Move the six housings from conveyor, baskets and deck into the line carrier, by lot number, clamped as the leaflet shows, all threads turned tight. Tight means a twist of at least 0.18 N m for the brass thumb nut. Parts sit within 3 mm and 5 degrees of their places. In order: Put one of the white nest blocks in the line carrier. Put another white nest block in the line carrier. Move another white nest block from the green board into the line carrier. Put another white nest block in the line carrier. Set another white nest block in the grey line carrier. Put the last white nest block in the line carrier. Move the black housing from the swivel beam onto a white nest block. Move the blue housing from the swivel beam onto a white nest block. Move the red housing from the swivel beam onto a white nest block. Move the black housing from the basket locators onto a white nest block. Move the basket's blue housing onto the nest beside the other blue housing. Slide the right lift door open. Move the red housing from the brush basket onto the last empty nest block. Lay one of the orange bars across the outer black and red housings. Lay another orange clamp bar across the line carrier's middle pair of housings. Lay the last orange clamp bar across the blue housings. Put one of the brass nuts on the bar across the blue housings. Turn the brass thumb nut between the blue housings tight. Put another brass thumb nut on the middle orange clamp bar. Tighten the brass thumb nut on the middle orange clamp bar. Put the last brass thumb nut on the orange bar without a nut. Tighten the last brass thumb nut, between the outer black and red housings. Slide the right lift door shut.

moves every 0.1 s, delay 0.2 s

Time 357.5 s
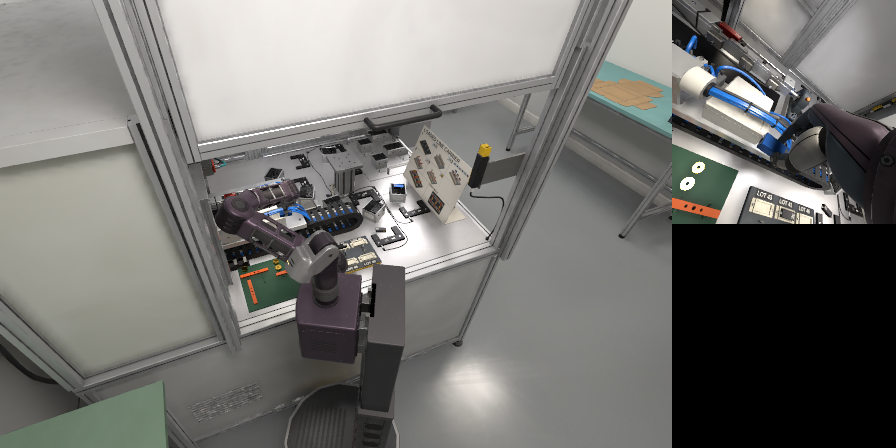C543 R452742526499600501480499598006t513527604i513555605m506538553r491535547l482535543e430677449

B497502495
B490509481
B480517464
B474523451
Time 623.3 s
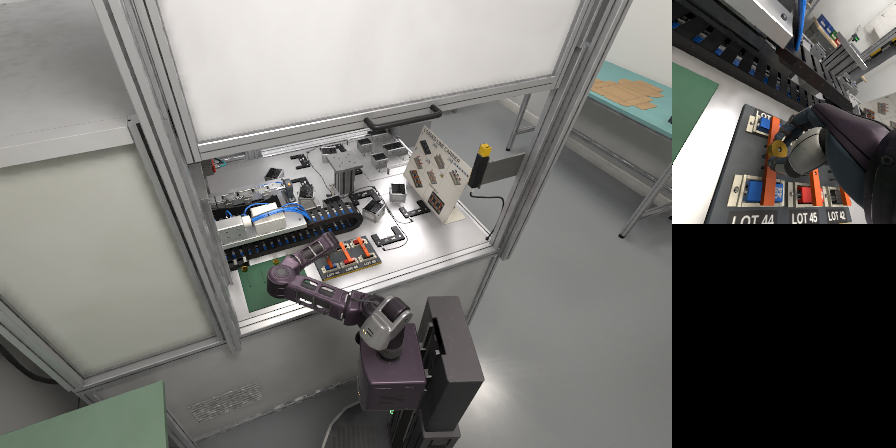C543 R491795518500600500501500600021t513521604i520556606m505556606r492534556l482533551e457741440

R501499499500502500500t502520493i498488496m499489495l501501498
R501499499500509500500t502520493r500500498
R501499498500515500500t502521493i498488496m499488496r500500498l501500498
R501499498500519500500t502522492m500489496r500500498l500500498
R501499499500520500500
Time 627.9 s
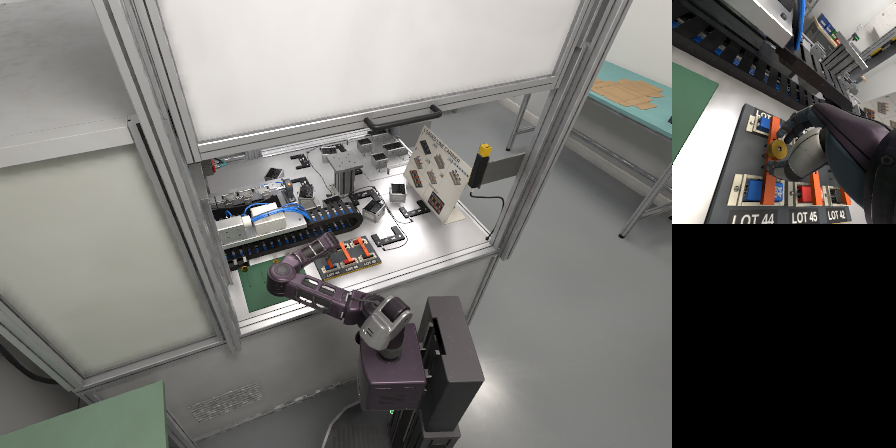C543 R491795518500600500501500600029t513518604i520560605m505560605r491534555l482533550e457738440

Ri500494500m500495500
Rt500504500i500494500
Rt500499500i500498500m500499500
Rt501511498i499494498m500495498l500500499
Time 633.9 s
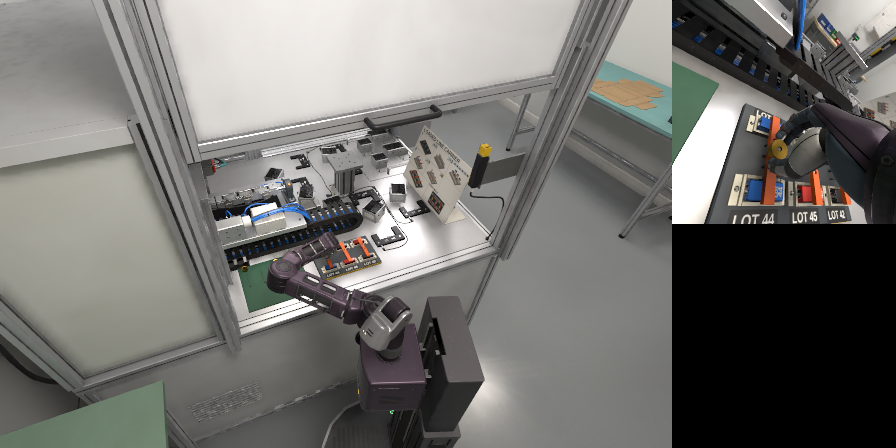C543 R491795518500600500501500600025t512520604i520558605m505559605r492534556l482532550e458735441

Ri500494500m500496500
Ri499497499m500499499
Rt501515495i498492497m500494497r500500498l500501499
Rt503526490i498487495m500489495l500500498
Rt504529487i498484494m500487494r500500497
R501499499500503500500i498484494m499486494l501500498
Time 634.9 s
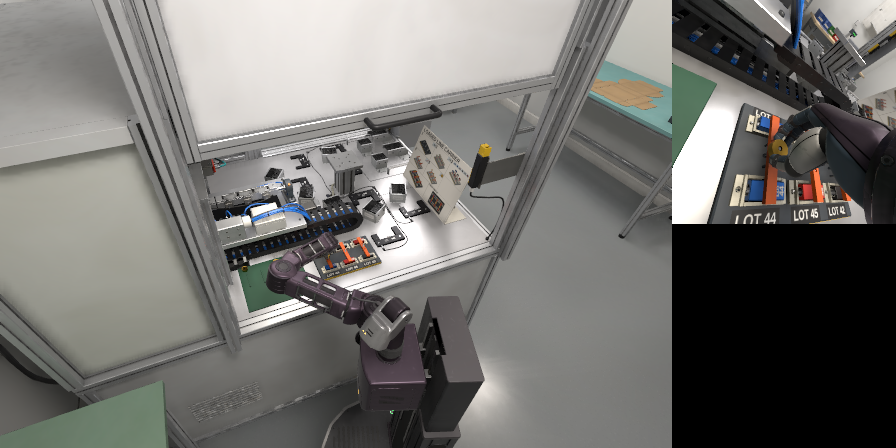C543 R491795518500600500511500599016t512525604i521553605m505555604r492534552l483533547e457734439

R502499499500520500500t506519493r500500498
R502499499501520500500t507522491i497488495m500488495r500500498l500501498
R502499499501520500500t509525490i497486495m499486494r500500498
R502499499500520500500t510528488i496485495m499485494r499501498
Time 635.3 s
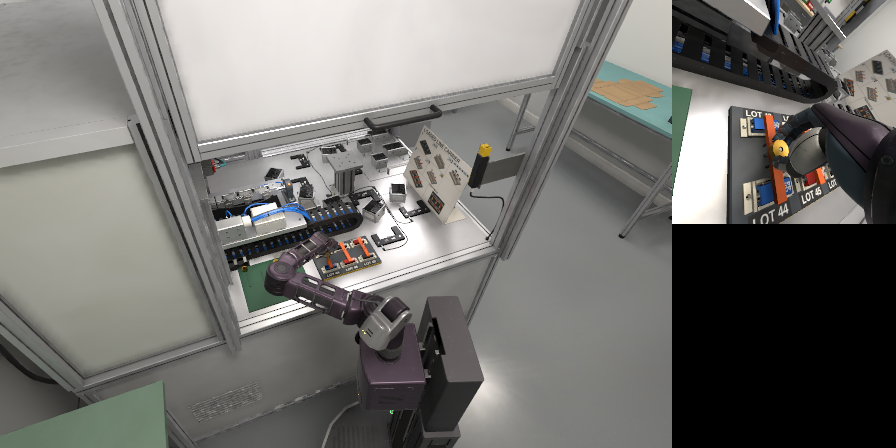C543 R491795518500600499537500593016t509525604i521553605m505555605r492534550l483533545e456735436

R502499498500521500500t512528488l500501499
R502499498500521500500
R503499498500521500500t513528488i496485494r500501499
R503499498499518500500
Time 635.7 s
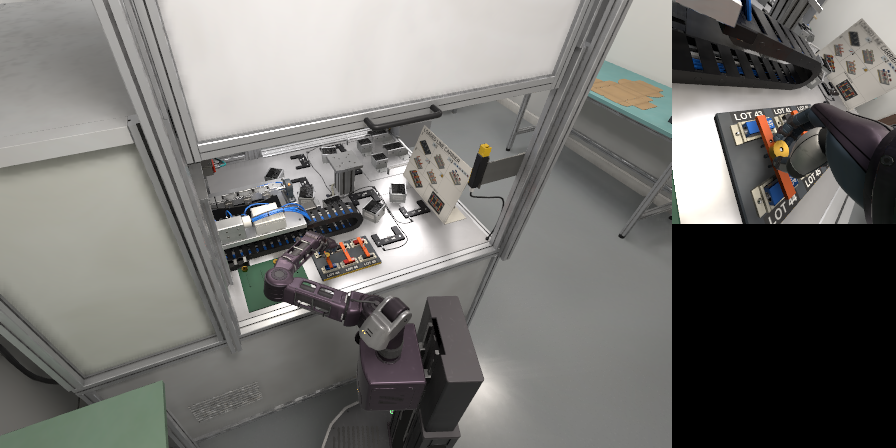C543 R491795518500600500558500581015t507525603i521552605m505555605r492534548l482534543e455740435

hold
Rt514529487r500501499l500501500
hold
hold
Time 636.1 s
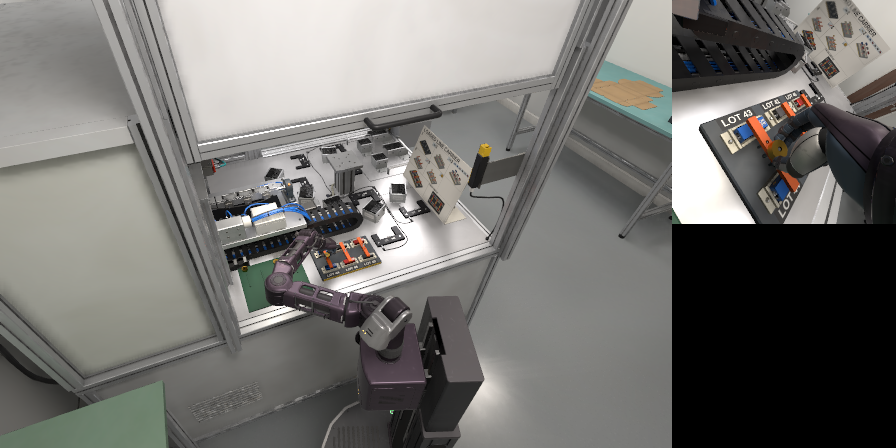C543 R491795518500600500575500566015t507525604i520553606m505553605r492535547l482535543e455746436

hold
Rt509517495i498490497m500493497
Rt501502500i500499500m500499500
Rt500498500i500502500m500502500
Rt500496500i500504500m500504500
Rt502492500i500509499m500509500r500500501l500500501
Rt504492500i499509499m500509500r500499503l501497503
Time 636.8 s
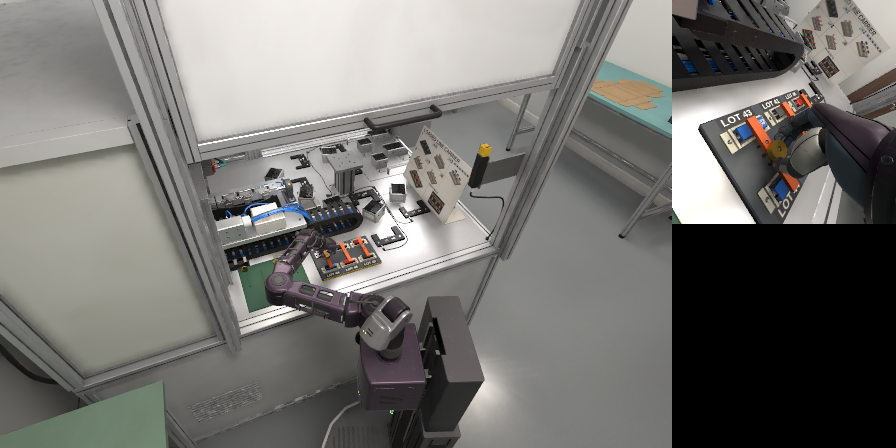C543 R491795518500600499575500566019t507523604i521555606m505555605r492536547l482535543e455746436

Rt504495500i499506499m500504500r500498506l501497504
Ri500501500r500500504l500499503
R500499499500492500500t502500500r500500502l500500502
R500499499500476501500r500500502e502472499
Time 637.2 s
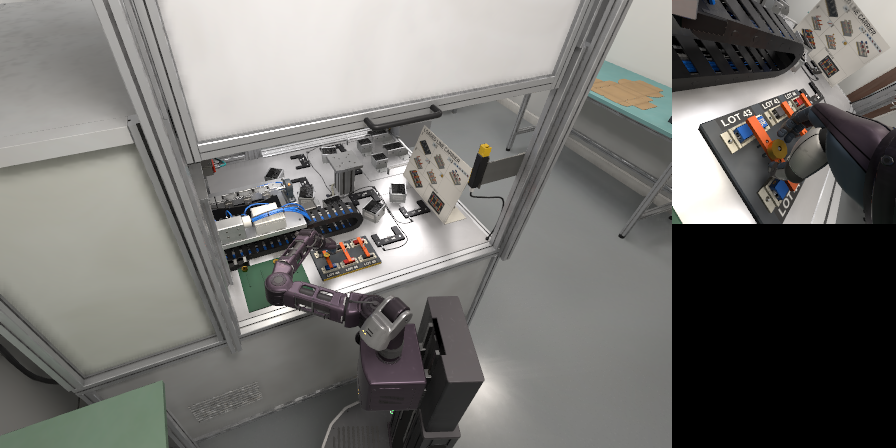C543 R491795518500600499575500566035t511516604i520563605m505563605r492534551l482533546e455746436

R500499499500462501500t501501501l500500501
R502499498501459500500l500500501e507464505
R503500498501460499500r500500502l500500501e503495507
R502499500501471499500l500500501
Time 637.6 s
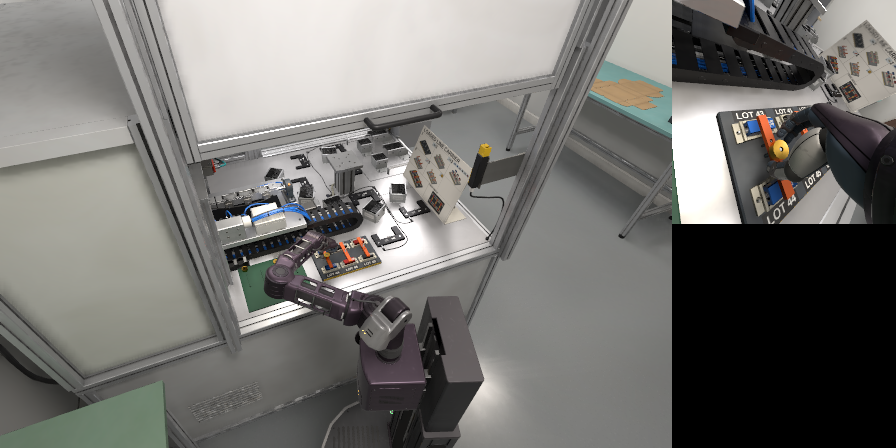C543 R491795517499600499540501592033t512516604i520562605m505562605r492534553l482533548e457733437

Rl500500501
R499499499500496500500r500500501l500500501
hold
Rl501500501
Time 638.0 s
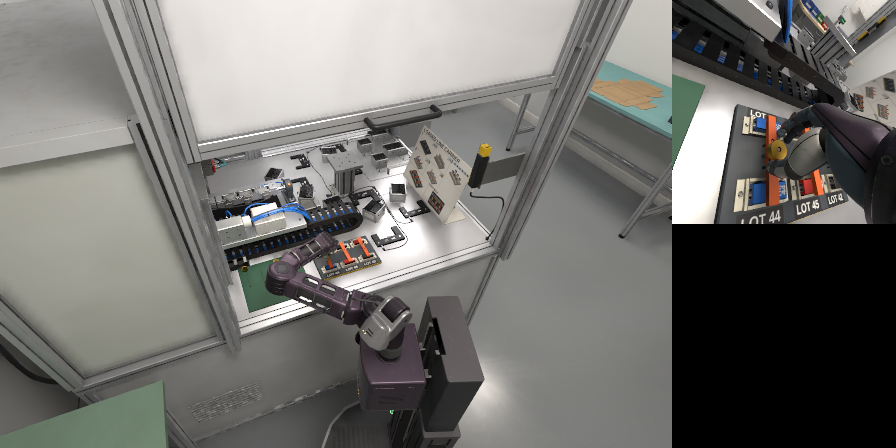C543 R491795518500600500516500599033t512517605i520562605m505562605r492534555l482533549e457735439

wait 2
Rt500506500i500495500m500496500
R501499499
Ri500495500m500496500
Rt500505500i500495500m500496500
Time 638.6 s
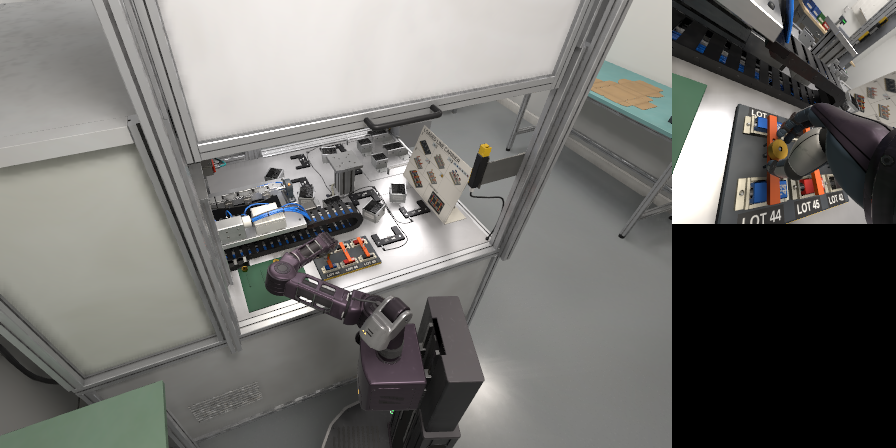C543 R491795518500600500515500599031t512518605i520562605m505562605r492534555l482533550e457735438

Rt500502500i500495500m500496500
Rt500500499i500495500m500496500
Rt500503499i499498500m500499500
Rt502516496i498494498m500495498r500500499l500500499
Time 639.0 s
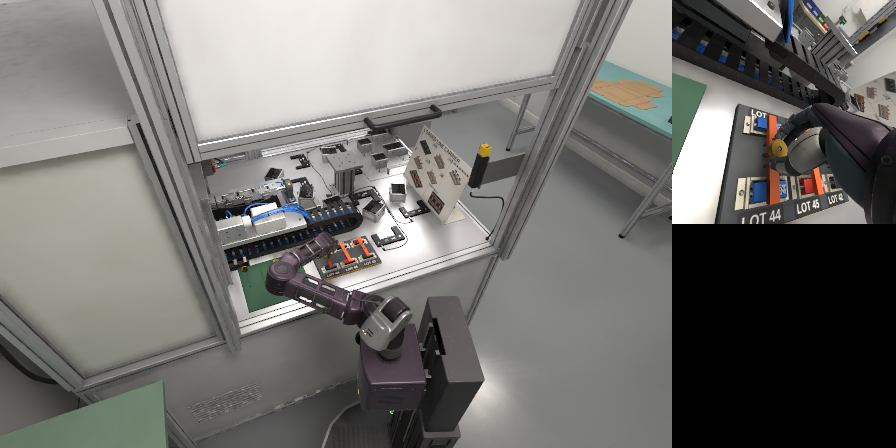C543 R491795518500600500515500599021t512522605i521555606m505556605r492534555l482533550e457735439

Rt503527491i498489496m499490496r500500497l500500498
Rt504532486i498485494m499487494
R501499500500502500500l500500498
R501499500500509500500i497484494m500486493r500500498l501500498
R501499500500516500500m500486494r500500498
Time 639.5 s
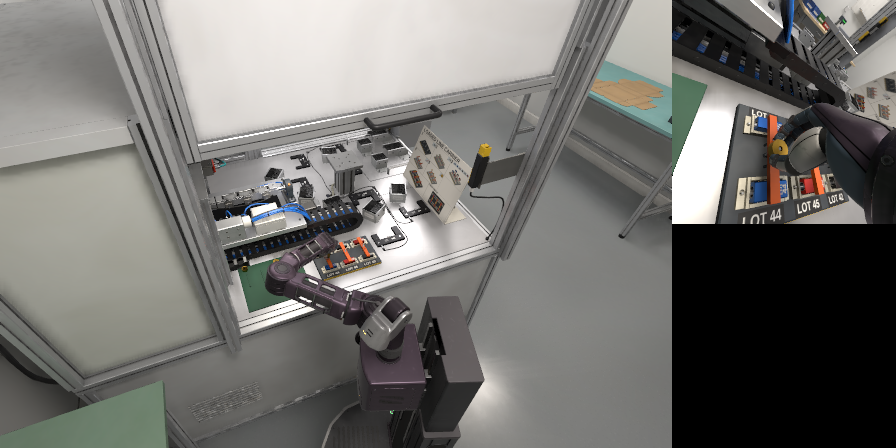C543 R491795517500600500515500599016t513525604i520554605m505555605r492534553l482533548e457735438

R501499499500520500500r500500498l500500498
R502499499500520500500
R502499499501520500500r500500498l500500498
R503499499501521500500
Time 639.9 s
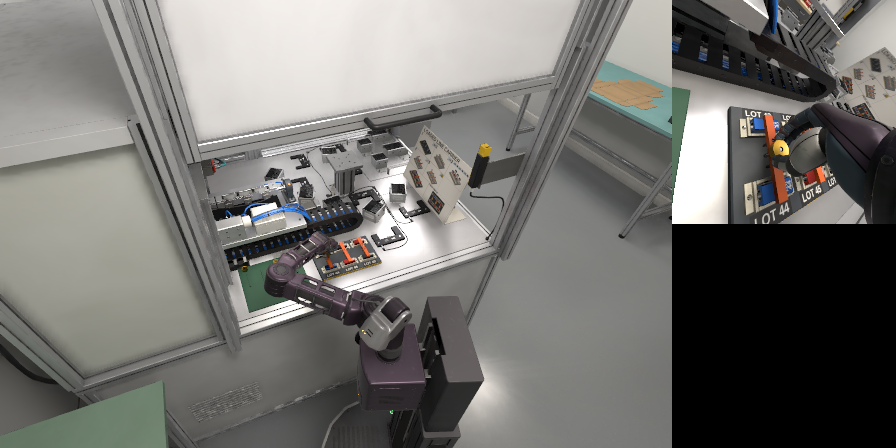C543 R491795518500600499539501592016t509526604i520553605m506556605r492534551l482533545e456735436

R503499498500521500500t510530487i498486495m499484493r500500498l500501498
R503499498500521500500
R503499498500520500500t514529487m499483493r500501498
R503499498500518500500
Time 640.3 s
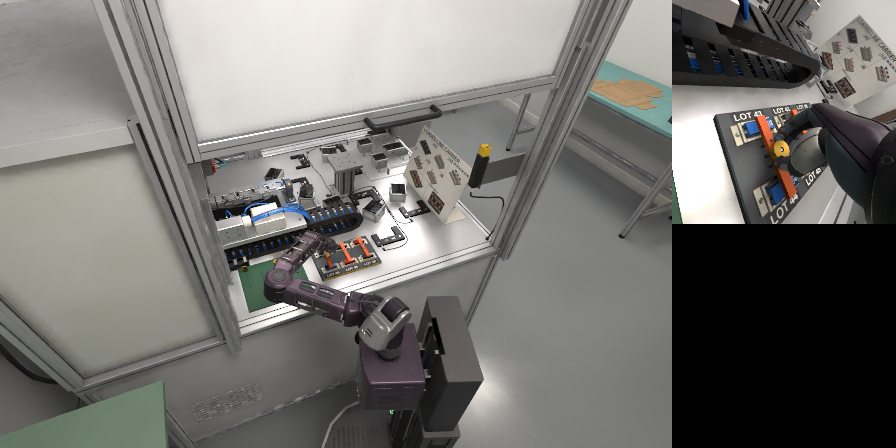C543 R491795518500600500563500578015t505526603i521551605m506556605r492534548l482534543e455742435

R503499498499512500500t516529487m498483492l500501500
Rt517529486r499501499
hold
Rt518530486
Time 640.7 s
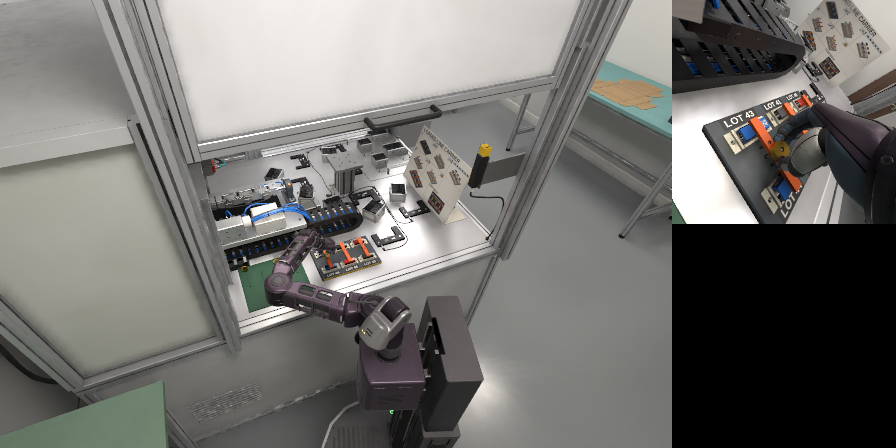C543 R490795518500600500575500566014t505527603i521551605m506556605r492535547l482535543e455746436

hold
hold
R501499499500500500500t518530485i496486494r500501500
hold
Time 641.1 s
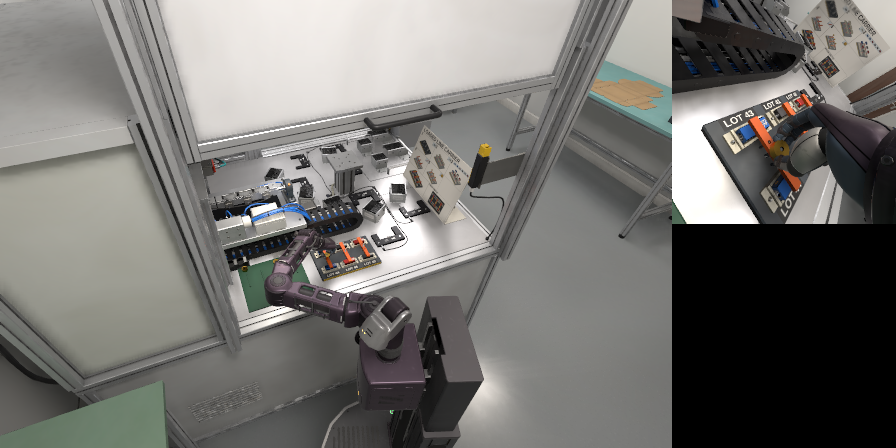C543 R490795518500600500575500566014t507527604i522552605m505556605r491536547l482535543e455746436

hold
hold
Rt513524491i497489496m500487495
Rt505508498i499496499m500495499
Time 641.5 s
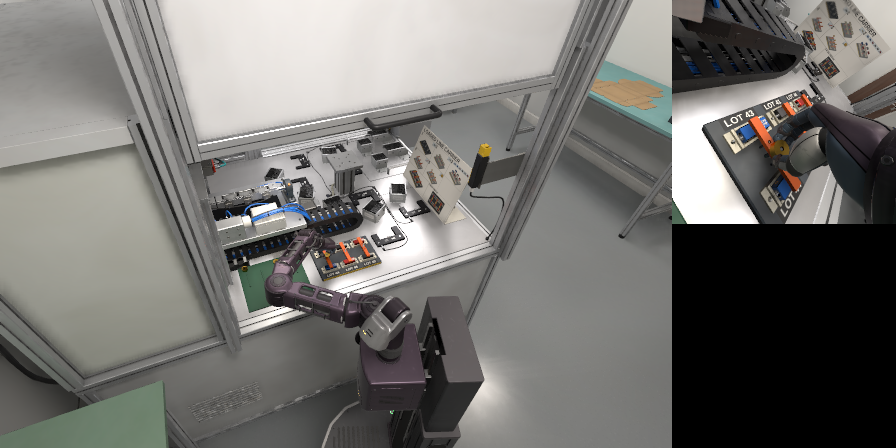C543 R490795518500600500574500567016t509526604i522552605m504556605r491536547l482535543e455746436

Rt500499500i500501500m500501500
Rt500497500i500503500m500503500
Rt500496500i500505500m500505500
Rt503491500i499510500m500509500r500498502l501498502
Rt504492500i499510500m501505500r500499502l501498503
Rt503496500i498505500m501500500r500498505l500498505
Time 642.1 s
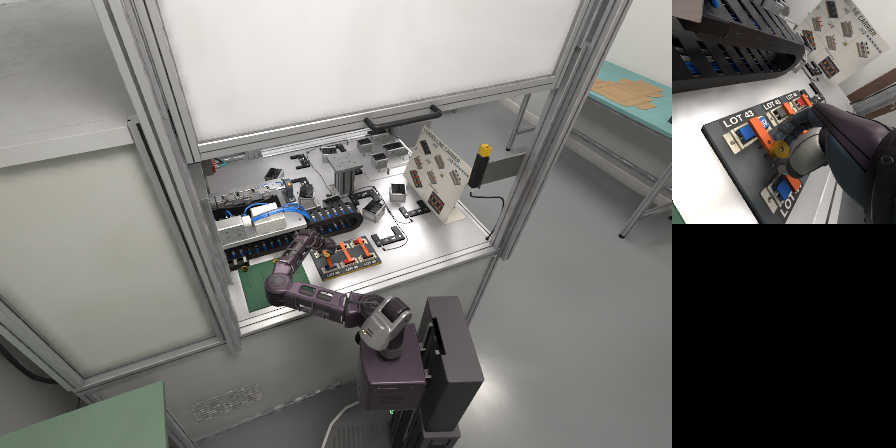C543 R491795518500600500575500566026t509521604i522557605m504562605r491536547l482535543e455747436

R501498499t502500500r500499503
R502492498l500500503
R502485498r500500502l500500502
R502481498i500499500
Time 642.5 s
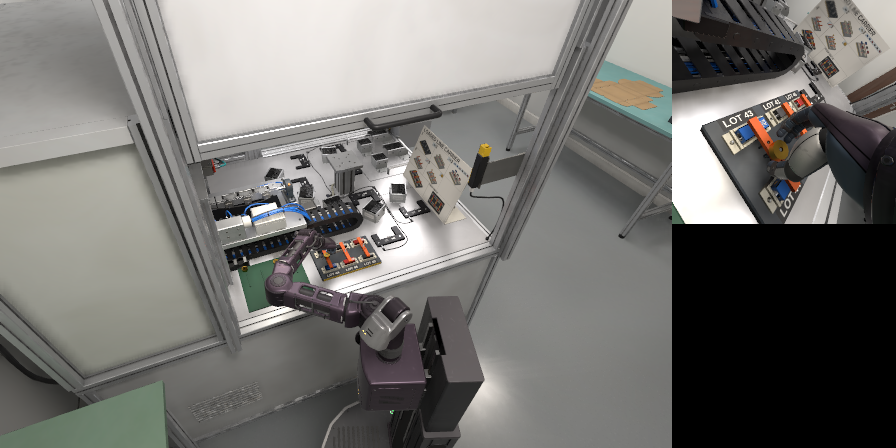C543 R491794518500600500575500566033t512517604i520562605m505562605r491534552l482533548e455746436

R501482499
R501488499r500500502l501500501
hold
hold
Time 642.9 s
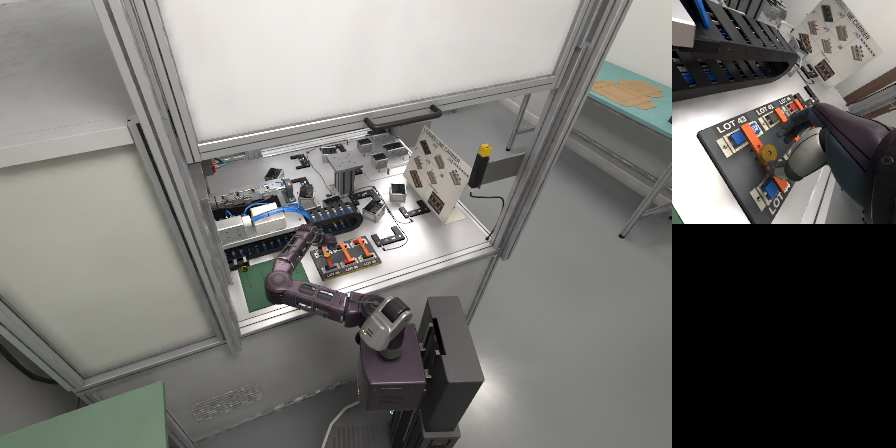C543 R491788518500600500575500566032t512517604i520562605m505562605r492534554l482533549e455743436

Rr500500501
hold
Rt500499501i499502501m500499500
Rt500494502i498508502m499492495
Rt500484501i496518501m499482483
Rt500477499i494522499m499477467
Rt501479497i495519497m500483463
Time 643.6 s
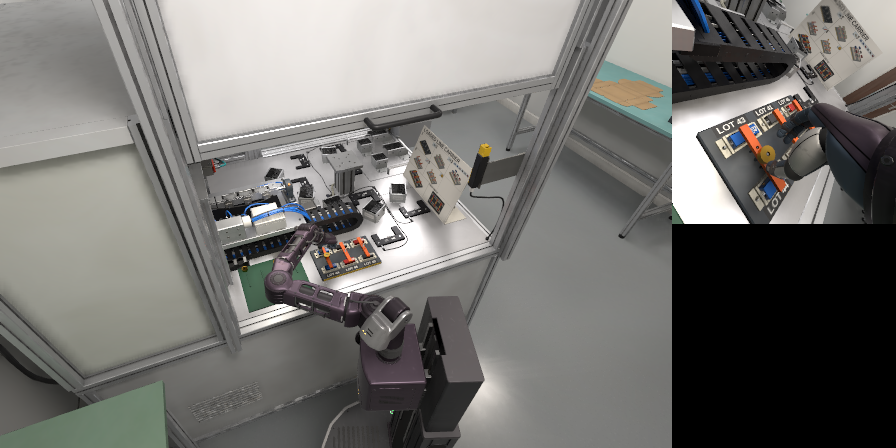C543 R491787518500600500575500566035t512514606i519567607m505557603r492534555l482533550e455743436

Ri498511497m500493476
Ri498504498m501498491
Rm501500497
Rt500499500i499502499
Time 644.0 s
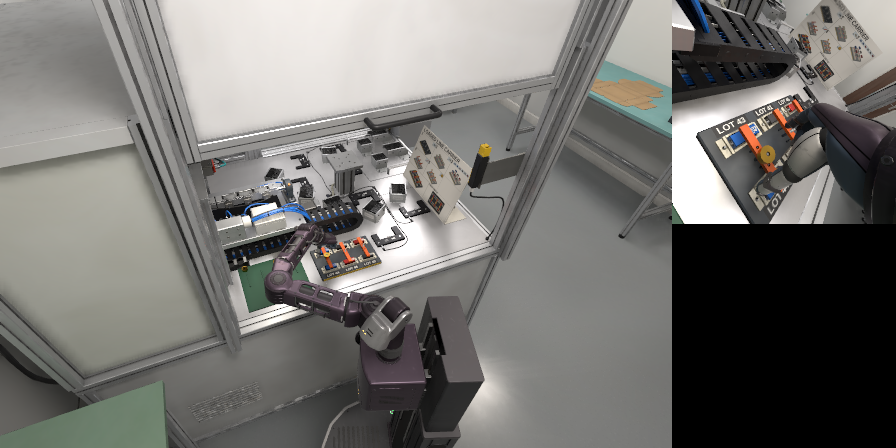C543 R491787518500600500575500566057t513492604i514588604m504537566r492534555l482533550e455743436

hold
R499499499t500511501i500493500m500500499
R495500499500497500500t500517501i500488500
R490501498500492500500
R485502498500487501500t500513500i500489500
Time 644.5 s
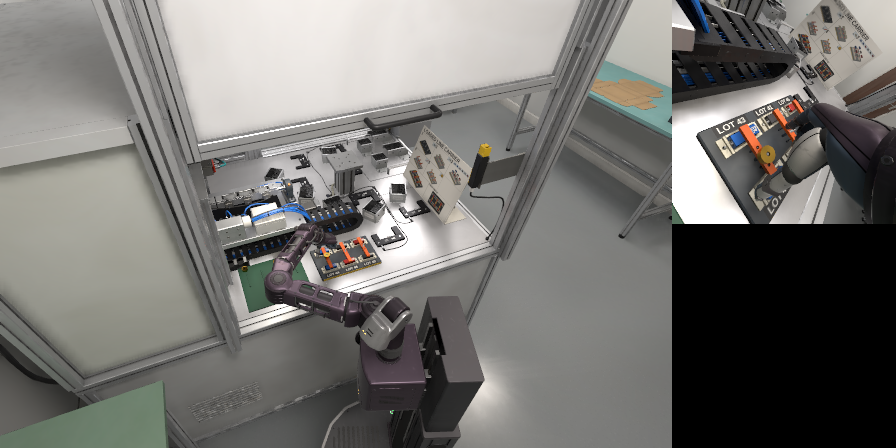C543 R491787518500600500575500566056t513491604i513585605m505537563r492534555l482533550e455743436

R481503497500484501500t500503500i500496500e499489492
R479503498500483501500t500510500i500490500m500500499r500500499l500500499
R478504498501482500500t500505500i500495500m500500499r500500501l500501500
R477504498501481500500t500504500i500495500m499500500l500501500
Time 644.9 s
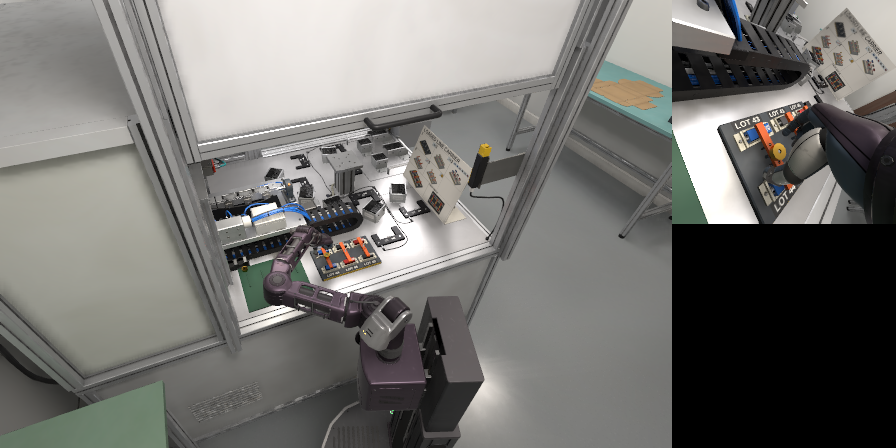C543 R485788517500600500563501577032t513509604i513570605m505537563r492534555l482533550e455740433

R476504497500481501500t500499500i500499500m500500501r500500501l500500501
R477503497500481501500t500511499i501487498m500500499r500500499l500500499
R477503498500481501500t499500500i500499500m501500500r500500499l500499500
R477504498500481501500t501510498i501490498m500500499r500500499l500500499e502487498
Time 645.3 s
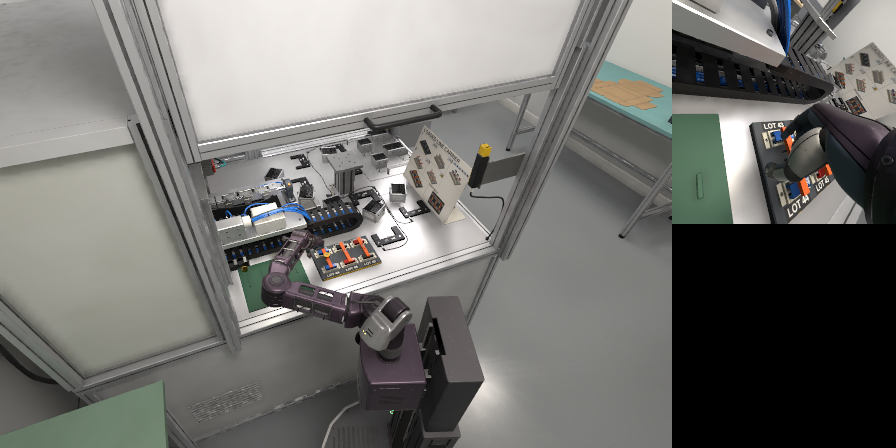C543 R476790517500600500542500591024t513513604i513565605m505536562r492534556l482533550e454737430

R476504497500481501500t500496501i499506501m500500501r500500501l500500501
R476503497500481501500t500497500
R477503498500481501500
R477504498500481501500t500498500
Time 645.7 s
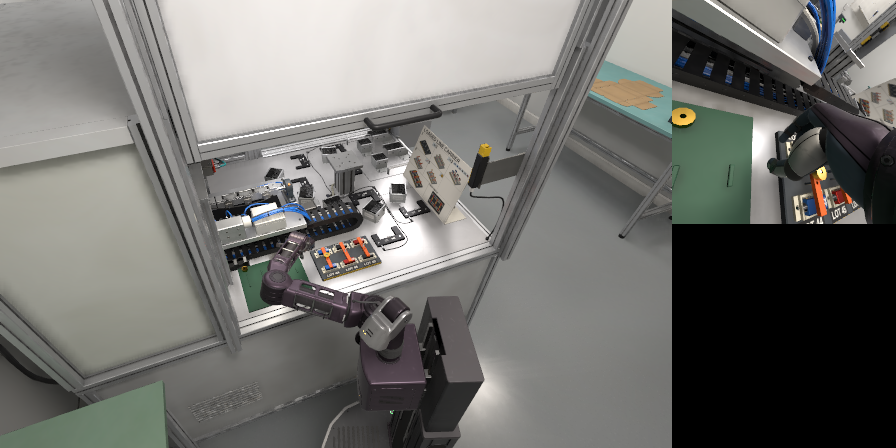C543 R465792516499600499512501599016t513518604i513559605m505536562r492534555l482533550e455732429

R477504498500481501500
R477504497500481501500
R477503498500481501500
R477503498500481501500
